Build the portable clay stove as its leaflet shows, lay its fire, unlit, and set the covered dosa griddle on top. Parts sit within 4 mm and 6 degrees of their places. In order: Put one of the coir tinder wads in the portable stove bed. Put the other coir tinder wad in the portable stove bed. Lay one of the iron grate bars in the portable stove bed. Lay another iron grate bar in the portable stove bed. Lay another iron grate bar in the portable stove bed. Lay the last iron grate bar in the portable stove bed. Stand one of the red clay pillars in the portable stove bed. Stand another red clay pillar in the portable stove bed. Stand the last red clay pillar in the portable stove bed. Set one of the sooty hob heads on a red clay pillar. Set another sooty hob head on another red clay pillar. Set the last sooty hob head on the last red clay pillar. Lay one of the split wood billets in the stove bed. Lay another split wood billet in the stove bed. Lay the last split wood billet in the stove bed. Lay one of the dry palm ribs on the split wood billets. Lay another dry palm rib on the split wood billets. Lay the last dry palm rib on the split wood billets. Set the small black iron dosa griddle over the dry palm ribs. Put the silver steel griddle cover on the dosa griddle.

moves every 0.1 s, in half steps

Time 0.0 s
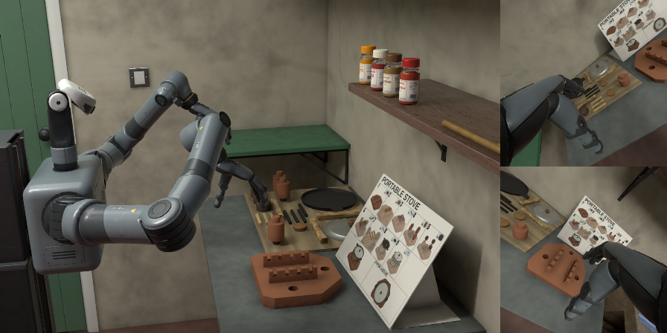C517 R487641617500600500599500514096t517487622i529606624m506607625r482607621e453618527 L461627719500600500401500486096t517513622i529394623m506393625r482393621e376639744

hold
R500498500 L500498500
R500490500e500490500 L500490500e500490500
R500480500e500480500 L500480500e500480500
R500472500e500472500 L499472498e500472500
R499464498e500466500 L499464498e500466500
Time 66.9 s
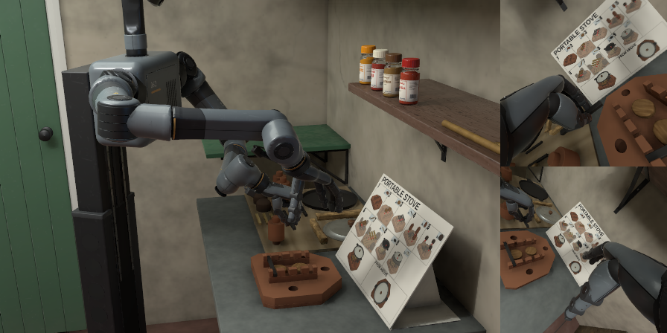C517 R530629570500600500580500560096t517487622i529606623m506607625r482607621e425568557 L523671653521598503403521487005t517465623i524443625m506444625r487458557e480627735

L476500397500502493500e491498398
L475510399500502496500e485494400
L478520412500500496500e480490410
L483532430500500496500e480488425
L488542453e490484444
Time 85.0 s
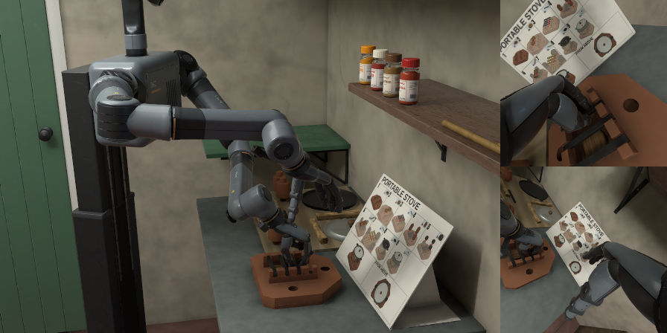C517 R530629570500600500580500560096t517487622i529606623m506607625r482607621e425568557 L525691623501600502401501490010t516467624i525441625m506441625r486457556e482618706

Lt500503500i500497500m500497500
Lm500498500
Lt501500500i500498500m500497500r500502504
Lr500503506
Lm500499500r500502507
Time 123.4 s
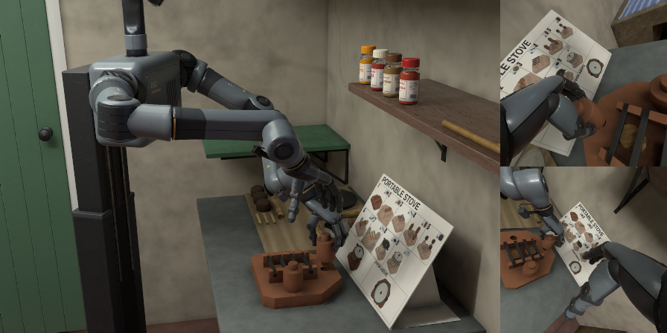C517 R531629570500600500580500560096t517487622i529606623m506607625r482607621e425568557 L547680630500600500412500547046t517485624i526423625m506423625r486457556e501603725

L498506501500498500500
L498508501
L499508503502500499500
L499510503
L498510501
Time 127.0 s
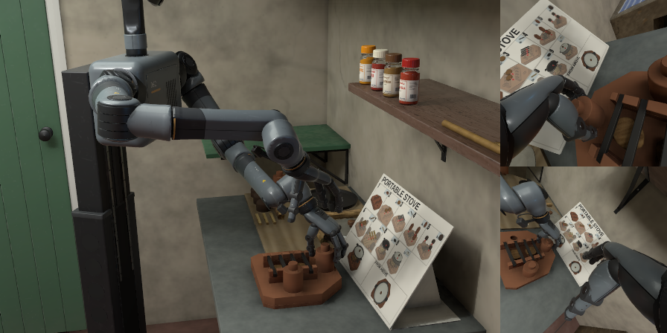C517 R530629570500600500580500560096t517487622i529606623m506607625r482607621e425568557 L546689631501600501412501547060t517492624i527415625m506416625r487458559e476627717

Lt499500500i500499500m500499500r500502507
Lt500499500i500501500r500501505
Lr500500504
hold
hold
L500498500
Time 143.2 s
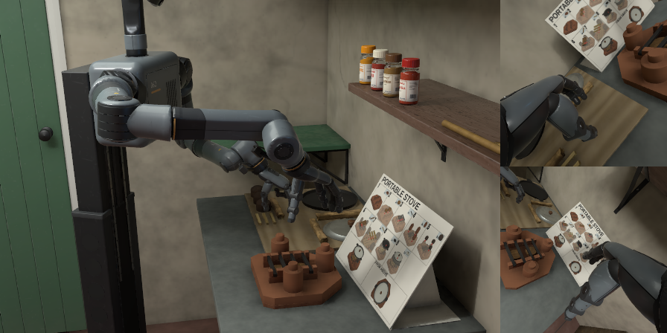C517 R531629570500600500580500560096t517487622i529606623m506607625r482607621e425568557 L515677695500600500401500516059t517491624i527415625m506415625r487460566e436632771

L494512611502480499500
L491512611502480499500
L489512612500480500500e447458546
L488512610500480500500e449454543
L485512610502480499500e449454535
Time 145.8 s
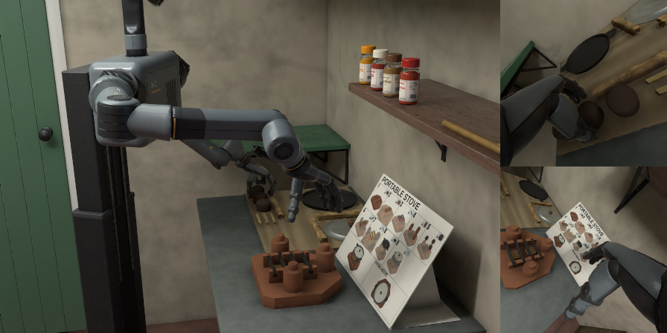C517 R530629570500600500580500560096t517487622i529606623m506607625r482607621e425568557 L502697779500600500405500470067t517495624i527412625m506412625r487460566e400607788

L499524498
L500520500
L500514500
L498510501
L500506500
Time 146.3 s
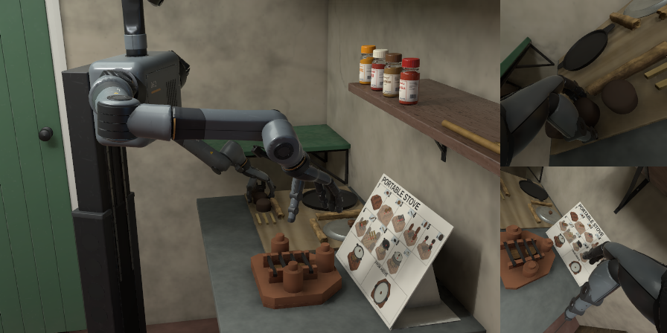C517 R530629570500600500580500560096t517487622i529606623m506607625r482607621e425568557 L502701779500600500405500470067t517495624i527412625m506412625r487460566e401610786

hold
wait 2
Lt500495500i500505500m500505500
hold
Li500505500m500505500
Lt500496500i500505500m500505500
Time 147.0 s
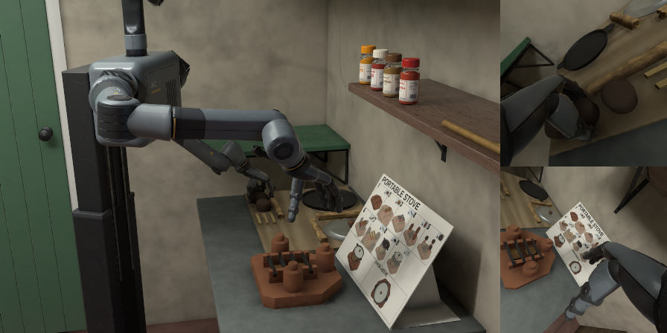C517 R530629570500600500580500560096t517487622i529606623m506607625r482607621e425568557 L502701779500600500405500470058t517490624i527417625m506416625r487460566e401610786

Lt500496500i500505500m500505500
Lt500496500i500505500m500505500
Lt500496500i500505500m500500499
Li500502500m500502500
Lt501487499i500505500m500506499r500500498
Lt501479497i499509499m500511498r500500497
Lt501476496i499511498m500512497r500500497
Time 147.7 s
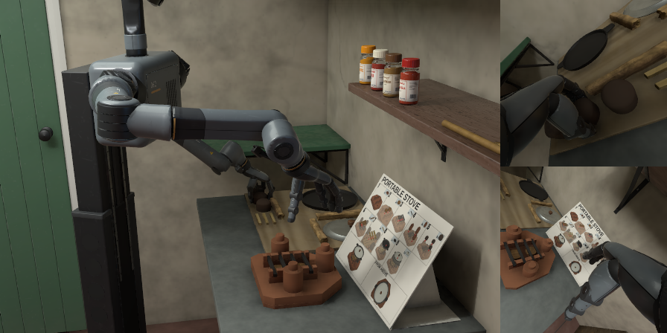C517 R530629570500600500580500560096t517487622i529606623m506607625r482607621e425568557 L502701779500600500405500470049t517486624i526422625m506421625r487460565e401610786

Lt501475495i499513498m500514497r500500497
Li499513498r500500497
Lt502475495r500500497
Lr500500497
L500488500
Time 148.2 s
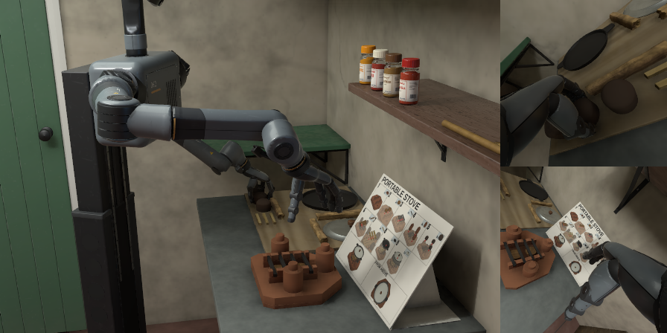C517 R530629570500600500580500560096t517487622i529606623m506607625r482607621e425568557 L502701779500600500405500470047t516486624i526422625m506421625r487460560e401610786

L500468500r500499498
L502444496e496462527
L503420486
L513420461500504500500t503475495r500499499
L523442428500508500500
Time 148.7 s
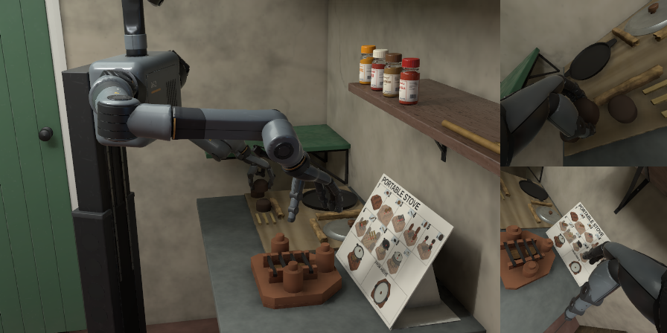C517 R530629570500600500580500560096t517487622i529606623m506607625r482607621e425568557 L503686775500600500404500471047t516485624i526422625m506421625r487459558e400602792

L532464406500508500500
L536478398500510500500r500499499e548536497
L535486396500512500500e556540495
L532488396500514500500
L530486395498514501500
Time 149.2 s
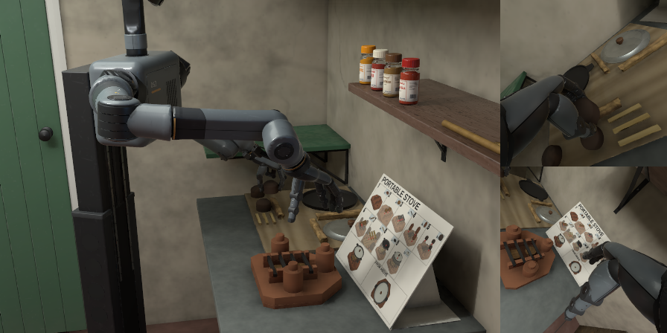C517 R531629570500600500580500560096t517487622i529606623m506607625r482607621e425568557 L512679748501600501402501481047t517486624i526422625m506422625r486457556e413612790

L529486393498514501500
L527486394500514500500
L526486393500516500500e566544466
L524486394498516501500e567540464
L522488395498516501500e564540456
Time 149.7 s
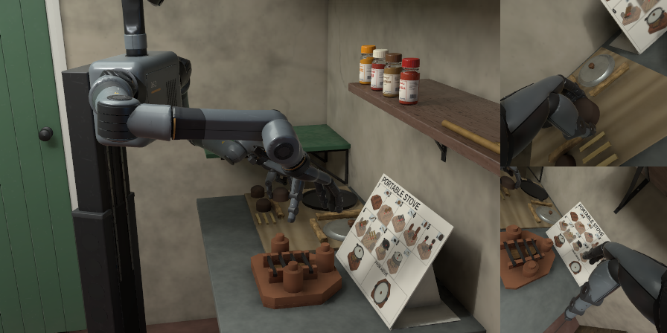C517 R531629570500600500580500560096t517487622i529606623m506607625r482607621e425568557 L520676719500600500400500495047t517486624i526422625m506422625r486457556e430625781

L519488393500516500500e562538448
L516486392499518498500e561532444
L515484390497518499500e559528440
L511486393498516501500e557524437
L510486391500516500500e556520432
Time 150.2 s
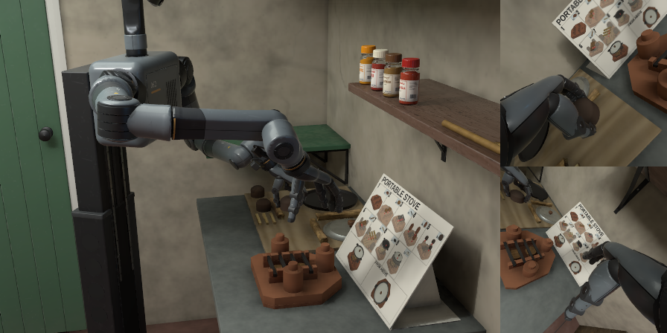C517 R530629570500600500580500560096t517487622i529606623m506607625r482607621e425568557 L524673689500600500401500510047t517486624i526422625m506422625r486457556e447634765

L507486393500518500500e552514433
L504486392498518501500e548510431
L501486392497516499500e546506427
L499486391499516498500
L498486390500516500500
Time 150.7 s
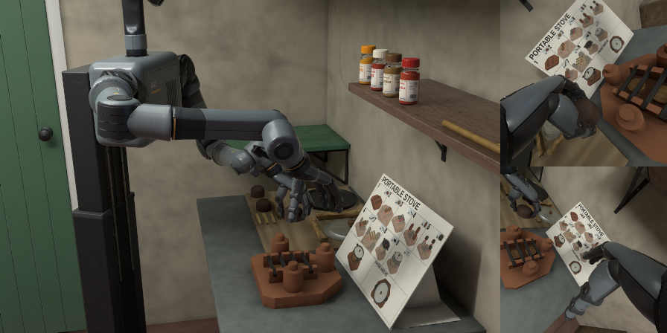C517 R531629570500600500580500560096t517487622i529606623m506607625r482607621e425568557 L525669660500600500403500526047t517486624i526422625m506422625r486457556e461636745

L495486389498514501500
L493486390497514499500e547480429
L493486393499514498500e569464441
L493484393499514498500e578450440
L492486396498512501500e561450432
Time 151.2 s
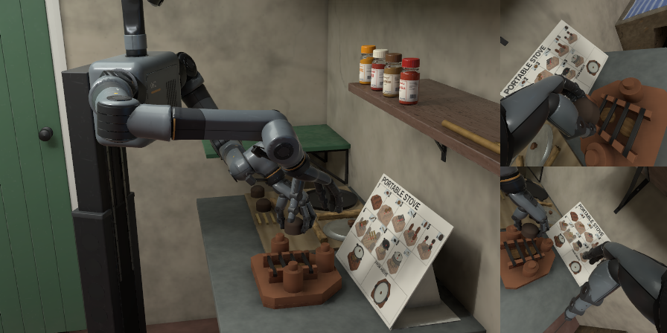C517 R530629570500600500580500560096t517487622i529606623m506607625r482607621e425568557 L524666629501600501408500539047t517486624i526422625m506422625r486457556e476629725

L490488397498510501500e531460423
L488496405497510499500e509470422
L487506418497508499500
L490518437498506501500e497478447
L494530461e504480466
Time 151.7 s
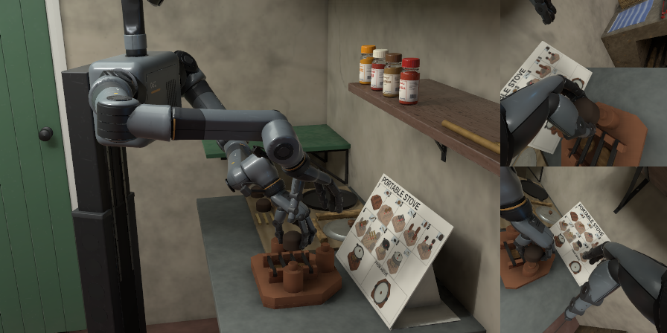C517 R530629569500600500580500560096t517487622i529606623m506607625r482607621e425568557 L521667605500600501412500547047t517486624i526422625m506422625r486457556e480620706

L499532484e507486486
L502528496
L500518500
hold
hold
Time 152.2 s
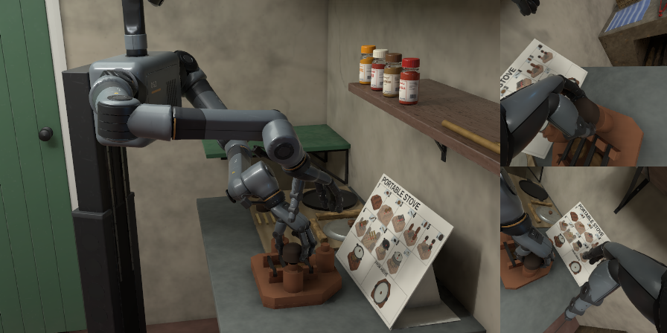C517 R531629570500600500580500560096t517487622i529606623m506607625r482607621e425568557 L521673603500600500412500547047t517486624i526422625m506422625r486457556e480618703

hold
hold
hold
hold
hold
L500502500499500498500
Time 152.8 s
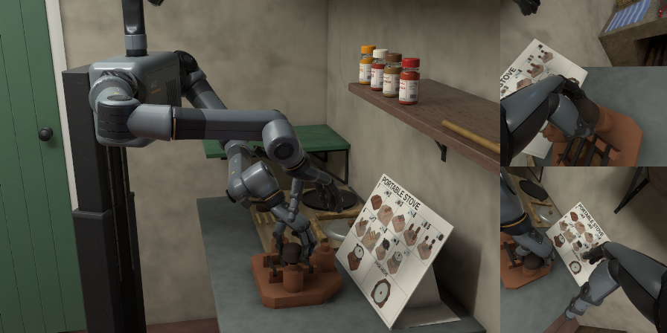C517 R530629570500600500580500560096t517487622i529606623m506607625r482607621e425568557 L521673603500600500412500547047t517486624i526422625m506422625r486457556e480618703

L499506498e504496500
L499508498501500497500e508492497
L501508497e508492497
L500508500e507494500
L500506500
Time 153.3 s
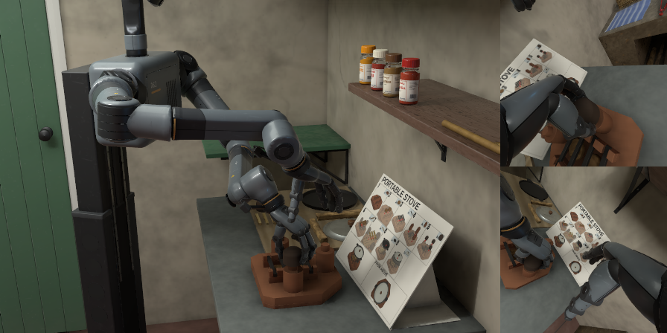C517 R531629570500600500580500560096t517487622i529606623m506607625r482607621e425568557 L521675602502600500412502547047t517486624i526422625m506422625r486457556e482617703

L500506500
L498508501
L498510501t501476495
L500510500
L500510500e504494500
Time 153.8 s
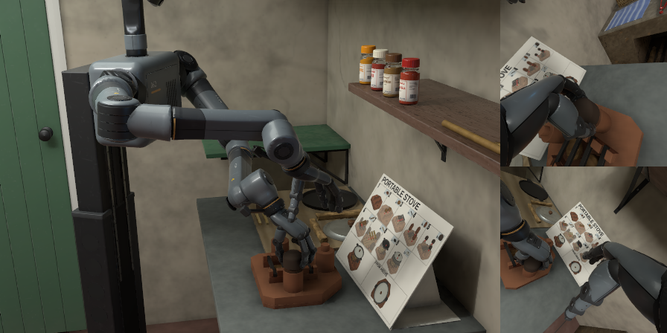C517 R530629570500600500580500560096t517487622i529606623m506607625r482607621e425568557 L521678602502600500412501547047t516486624i526423625m506422625r486457556e481617703

L500508500e509492499
L500508500e509492499
L498508501e504494500
L501506502
hold
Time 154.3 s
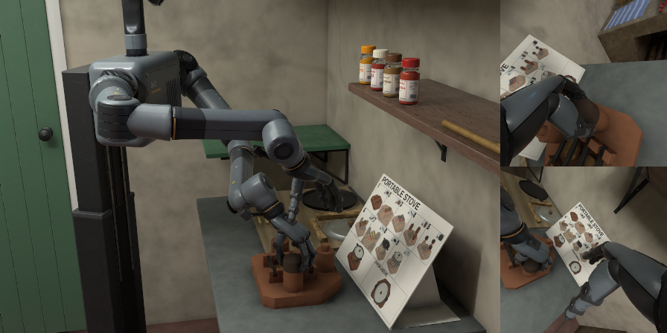C517 R530629570500600500580500560096t517487622i529606623m506607625r482607621e425568557 L521681602502600500412502547047t516486624i526423625m506422625r486457556e483615702

hold
L500500500
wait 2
Lt501486498i500507499m500507498
Lt500499500i500501500m500501500
Lt500501500i500499500m500499500
Lt500501500i500498500m500498500
Lt500501500i500498500m500498500
Lt500502500i500497500m500498500
Lt500506500i501494500m500495500r500501503
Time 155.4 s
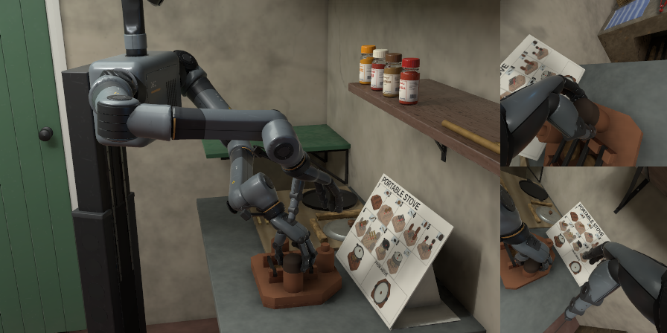C517 R530629570500600500580500560096t517487622i529606623m506607625r482607621e425568557 L521681602502600500412502547053t516489624i527420625m506419625r486457556e483615702

Lt501504500r500502506
Lt501502500r500503507
Lr500501506
Lr500500504
hold
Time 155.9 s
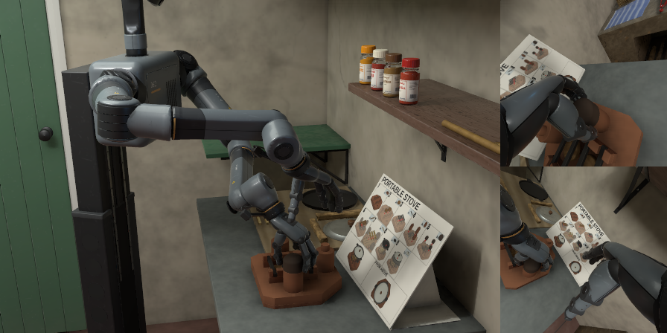C517 R530629570500600500580500560096t517487622i529606623m506607625r482607621e425568557 L521681602502600500412502547062t517493624i527415625m506414625r487460566e483615702

hold
Lr500500501
L498490501
L500470500
L501450509
L500438529
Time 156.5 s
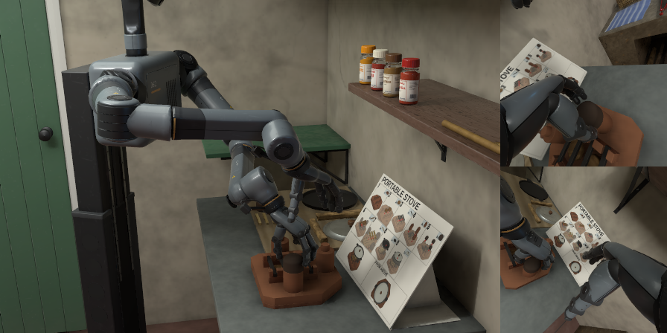C517 R530629570500600500580500560096t517487622i529606623m506607625r482607621e425568557 L521675603502600500412502547062t517493624i527415625m506414625r487460567e484615704

L499448558500496500500e529506563
L501476590500492500500e522516586
L500500610501490502500e510522601
L500508614501490502500e500522603
L499510615501488502500e493518603
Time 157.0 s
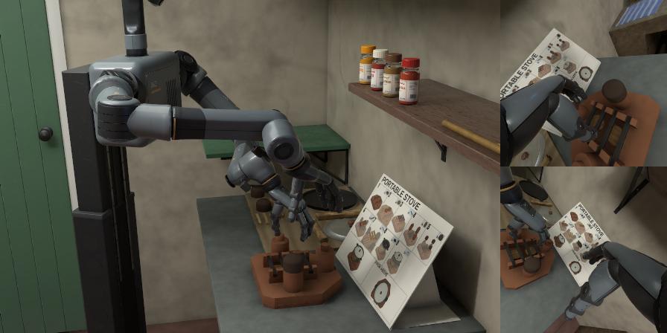C517 R531629570500600500580500560096t517487622i529606623m506607625r482607621e425568557 L521669627502600499409502541062t517493624i527415625m506414625r487460567e488619728

L497512614501488502500e489510600
L496512615503488501500e483504599
L496510615502486499500e478500598
L496510615500486500500e472494597
L496510615501486502500e467488596
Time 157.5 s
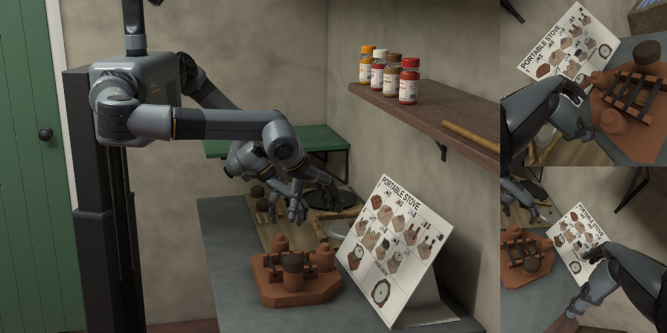C517 R530629570500600500580500560096t517487622i529606623m506607625r482607621e425568557 L520671654502600500405502531062t517493624i527415625m506414625r487460567e483620755

L493510614501484502500e464482592
L493510614501484502500e463474591
L493510614502484499500e459466588
L492510613502484499500
L489510612501484502500
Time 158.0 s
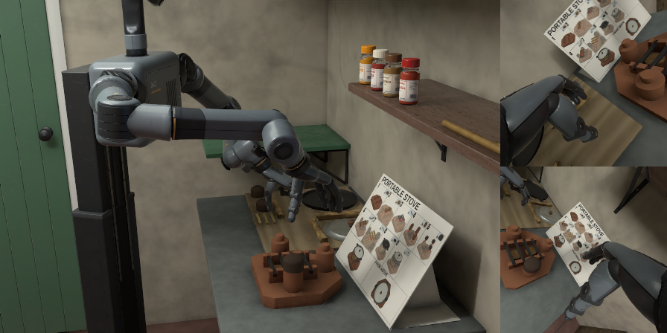C517 R530629570500600500580500560096t517487622i529606623m506607625r482607621e425568557 L518673685502600500401502516062t517493624i527415625m506414625r487460567e472612780

L487510613501484502500
L487508613500484500500e457432570
L487508613500484500500
L487510613500484500500
L485510610500486500500
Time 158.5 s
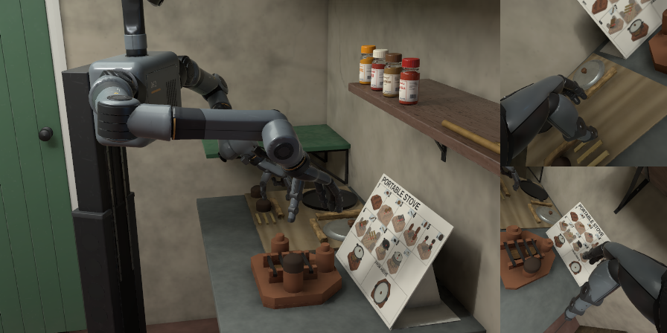C517 R530629570500600500580500560096t517487622i529606623m506607625r482607621e425568557 L515675716501600499400501501062t517493624i527415625m506414625r487460567e459593798

L484508611503486501500e474412534
L482508612503484501500
L482508612500486500500
L482510612500486500500
L482508612500486500500
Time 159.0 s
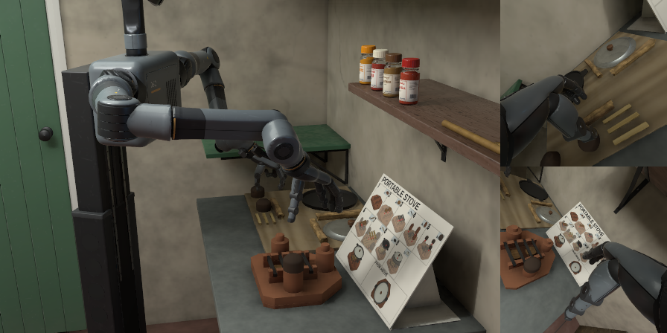C517 R530629570500600500580500560096t517487622i529606623m506607625r482607621e425568557 L509678750500600500401500486062t517493624i527415625m506414625r487460567e453569805

L481508610500486500500
L478508610500488500500
L479508611500488500500
L478512610500488500500
L478516610500490500500
